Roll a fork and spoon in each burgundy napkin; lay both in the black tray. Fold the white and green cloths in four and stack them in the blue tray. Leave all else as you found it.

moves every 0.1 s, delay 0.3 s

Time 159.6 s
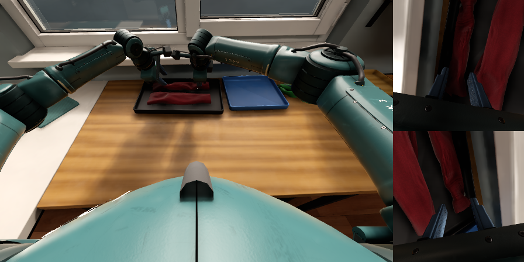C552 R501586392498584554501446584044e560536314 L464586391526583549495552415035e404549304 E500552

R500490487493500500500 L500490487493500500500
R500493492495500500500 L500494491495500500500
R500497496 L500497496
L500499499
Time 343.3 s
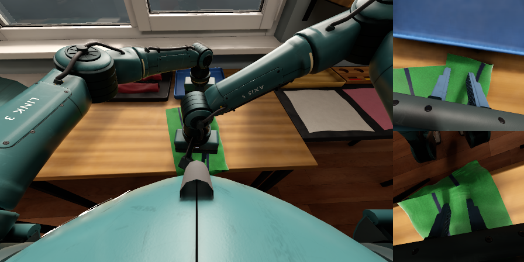C552 R498606306500600501400500505030e564516312 L502606370500600507600500495030e448537314 E500552

R500504500
R500503500 L500504500
hold
R500502500
hold
L500503500
R500503500
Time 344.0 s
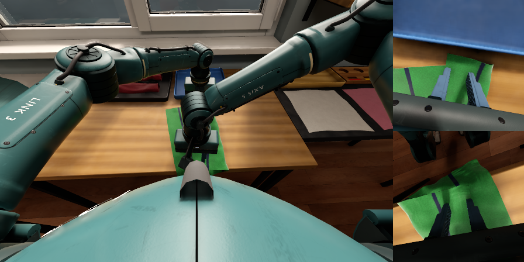C552 R498606306500600501400500505030e564516312 L502606370500600507600500495030e449537314 E500552

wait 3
R500503500499500500492 L500504500499500499492
hold
R501503500500500499492
R501503499500500499492
R501503499499500500492 L500503500
R501503500499500500494
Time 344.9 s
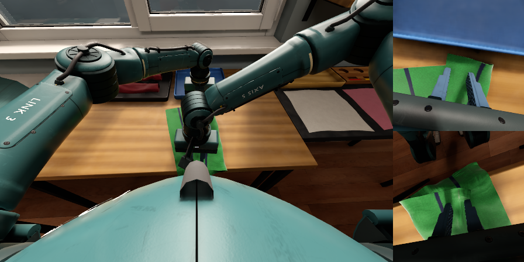C552 R498606306500600500400500505019e564516312 L502606370501600507600500495030e449537314 E500552

R501503500500500499495 L500504500
R501503500500500499497 L501504500500501500492
R501503500500500500497
L501503500500500499494
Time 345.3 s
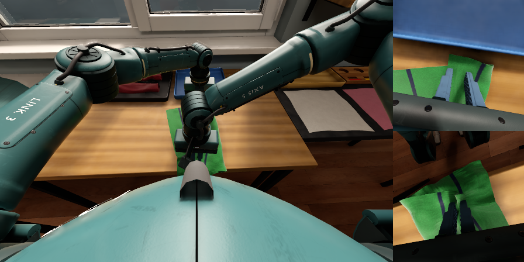C552 R498606306500600500400500505004e564516312 L501606370501600507600500495022e449537314 E500552

hold
R501503499499500499500 L500504500500500500496
hold
hold
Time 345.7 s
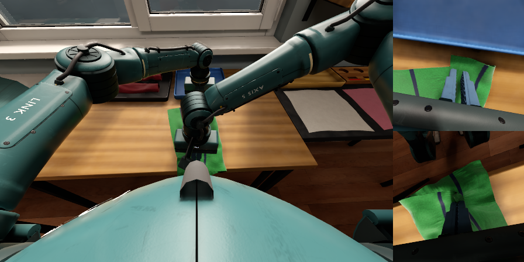C552 R498606306499600501400499505002e564516312 L502606370501600507600499495010e448537314 E500552

hold
L500503500500500500497
hold
L500504500500500500497
hold
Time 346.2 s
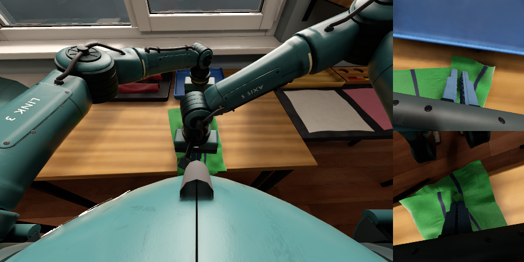C552 R498606306500600500400500505002e564516312 L502606370501600507600500495003e448537314 E500552

hold
L500503500
hold
L500504500
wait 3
R501504500
hold
L500503500
hold
hold
R501500500 L500501500
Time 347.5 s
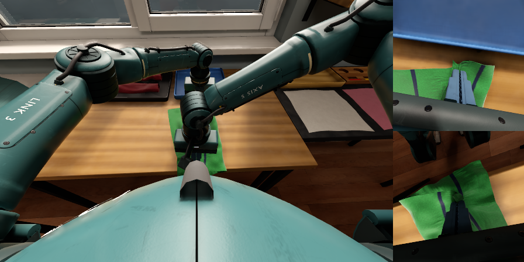C552 R498606306500600500400500505002e564516312 L501606370501600507600500495001e448537314 E500552

R502497500 L500497500
R501494500 L500493499
R501491499 L499490499
R501489500 L499490499
R500490500 L499490499
R500492500 L499491500
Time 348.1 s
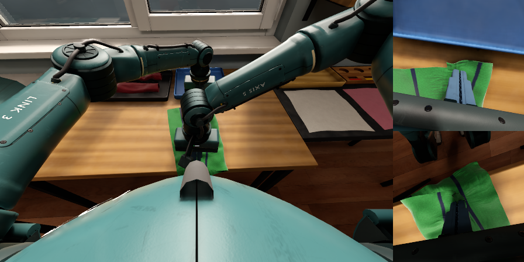C552 R499603306500600500400500505002e565515311 L501603369501600507600500495001e447536314 E500552

R500493500 L499493500
L500497500
hold
hold
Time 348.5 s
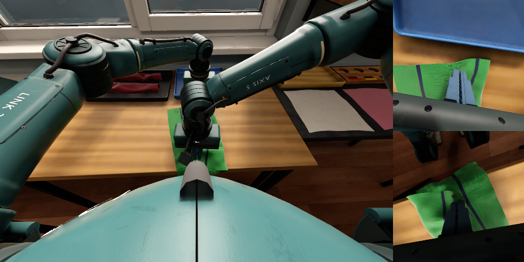C552 R499600306500600500400500505002e566513310 L501600369501600507600500495001e446534314 E500552

R500500499 L499500499500500499500
R500500498500499499500 L497500498500499498500
R499500498500497498500 L494500498499498497500
R499501497500497498500 L492500497499497496500
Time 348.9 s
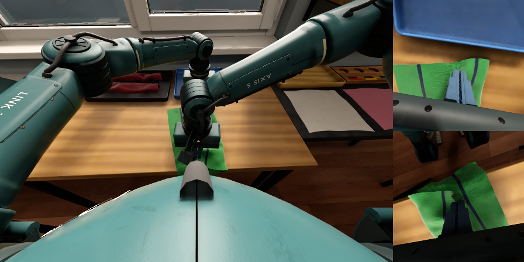C552 R499599306500600500400500505002e566512310 L501600369501600507600499495001e446534314 E500552

R499501496500497497500 L491500496500496495500
R499501496500496497500 L489499496500496494500
R498501496500495497500 L489498496499496494500
R498501496500495497500 L489499495499496494500
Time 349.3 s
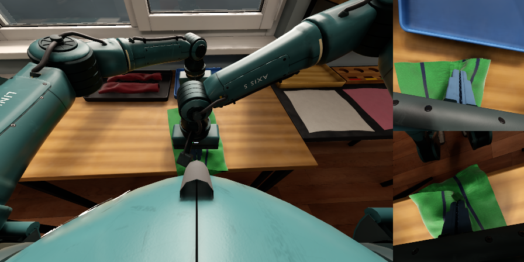C552 R498600304504600500400504501002e564512310 L498599367507600507600493500001e438533314 E500552

R498501496500496496500 L490500495499496494500
R498501495500496496500 L489501495499495494500e478500496
R499502496501496497500 L489502495500495494500e477500495
R499503496501495497500 L489503494500496494500e475502493
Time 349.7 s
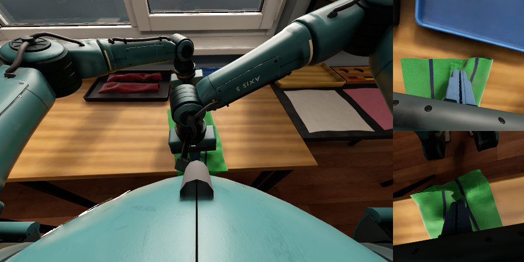C552 R497600302510600500401510493002e559512311 L492599365517598506598483507001e428534313 E500552

R498504496500495497500 L489505494500496493500e476504493
R497504496500496497500 L489506495500496493500
R497504496501496496500 L489506495500496494500
R498504496501496496500 L490505495500496494500
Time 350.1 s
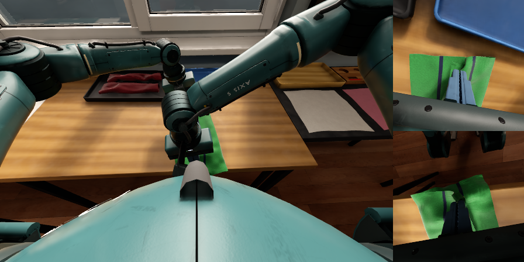C552 R497601300514599502402514486002e555512311 L487600363526596508595473513001e418535311 E500552

R498504497500496497500 L490505495500496495500
R498503497500496498500 L491505495500497495500
R499502498 L494503497501498496500
R499502498500498499500 L496502498501498498500
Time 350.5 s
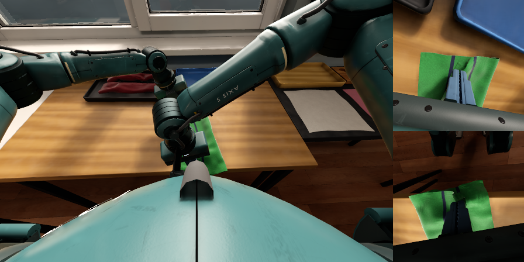C552 R496603299519598504404519481002e550513311 L483603361532594510592466519001e409537307 E500552

R499502499500499499500 L498501499500499499500
hold
hold
hold
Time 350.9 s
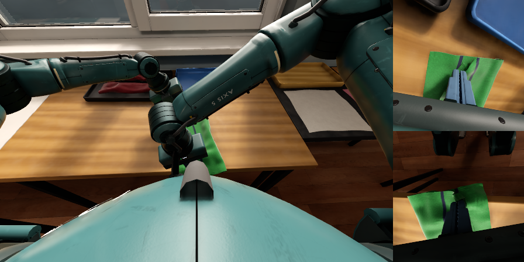C552 R495604298520598505405521478002e548513311 L481604360536593512590463520001e405538305 E500552

R499500499 L499501499
R498500498 L497501498
R497500497 L496501497
R496500497 L496500497
R496500497 L496500497
R497500497 L497500498
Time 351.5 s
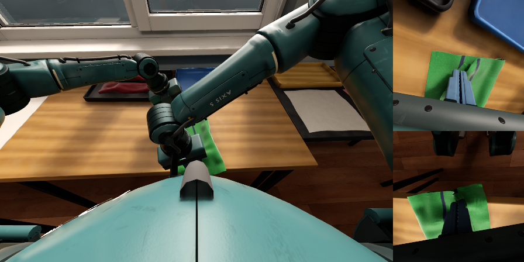C552 R494604298520598505405521478002e547514311 L480604359536593511590463520001e404538305 E500552

R498500499
hold
hold
hold
